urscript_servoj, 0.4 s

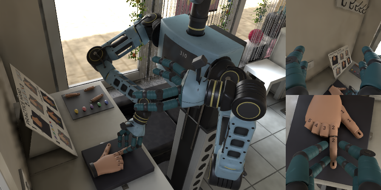R joints 65 15 -107 117 -151 88 13, 348 26 954, 47 7 -88, 13 -99 0, 21, tips 19 -18 132, 19 19 131, -19 14 130, -19 -14 130. L joints 38 33 28 129 -86 91 -86, 411 231 1451, 61 -79 -10, -78 -62 11, 112, tips 19 66 131, 19 -66 131, -19 -66 131, -19 66 131. Torso joints 842. Base. Camera 695 618 1804, -44 -63 -63, -85 53 6
servoj([1.1264, 0.2635, -1.8639, 2.0427, -2.6338, 1.5311, 0.2279]) # right
rq_move(208) # right
set_thumb([0.019, -0.018, 0.132]) # right
set_index([0.019, 0.019, 0.131]) # right
set_middle([-0.019, 0.014, 0.130]) # right
set_ring([-0.019, -0.014, 0.130]) # right
servoj([0.6684, 0.5801, 0.4898, 2.2584, -1.4946, 1.5812, -1.5039]) # left
rq_move(0) # left
set_thumb([0.019, 0.066, 0.131]) # left
set_index([0.019, -0.066, 0.131]) # left
set_middle([-0.019, -0.066, 0.131]) # left
set_ring([-0.019, 0.066, 0.131]) # left
set_torso([0.842])
set_base([0.000, 0.000, 0.0000])

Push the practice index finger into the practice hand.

servoj([1.1323, 0.2674, -1.8576, 2.0304, -2.6260, 1.5179, 0.2144]) # right
set_middle([-0.019, 0.006, 0.128]) # right
set_ring([-0.019, -0.006, 0.127]) # right
servoj([0.6683, 0.5799, 0.4887, 2.2569, -1.4954, 1.5807, -1.5053]) # left
set_base([0.000, 0.000, 0.0002])
